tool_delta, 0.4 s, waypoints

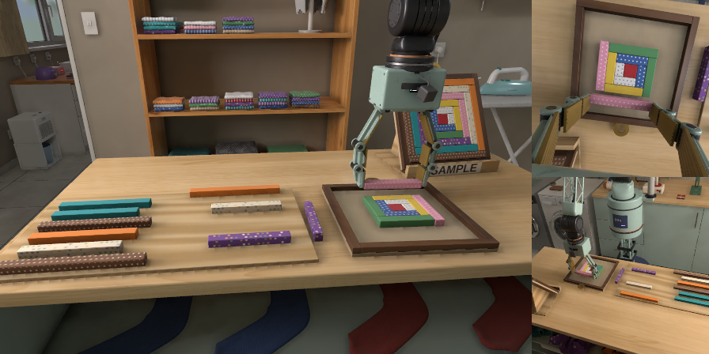R 281 315 715, -1 100 0, -100 -1 -5, 128. Base. Camera 371, 0 40 92, 100 0 0

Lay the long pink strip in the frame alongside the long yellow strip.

R500501503501500500492 B500500500
